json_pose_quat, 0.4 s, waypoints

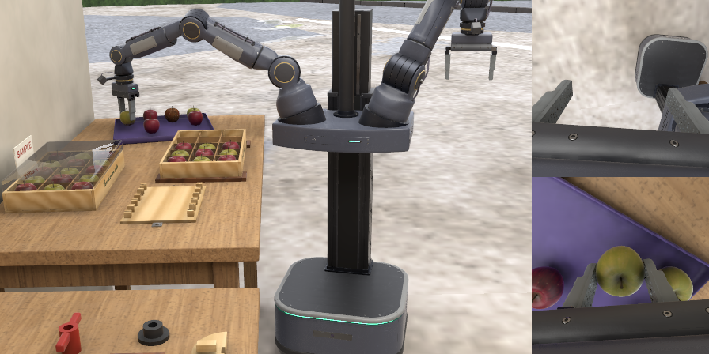R 102 -786 57, 0 0 -100, -50 -87 0, 52. L 252 399 252, 0 0 -100, 0 -100 0, 110. Base. Camera 2260 337 578, -92 -26 -31, -26 96 -3
{"right": {"position": [0.102, -0.786, 0.057], "rotation": [0.002, -0.966, 0.260, 0.001], "gripper": 0.052}, "left": {"position": [0.252, 0.399, 0.252], "rotation": [0.001, -1.000, 0.000, 0.001], "gripper": 0.110}, "base": [0.000, 0.000, 0.000]}

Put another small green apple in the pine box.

{"right": {"position": [0.148, -0.730, 0.096], "gripper": 0.047}, "left": {"position": [0.252, 0.399, 0.251]}, "base": [0.000, 0.000, -0.001]}
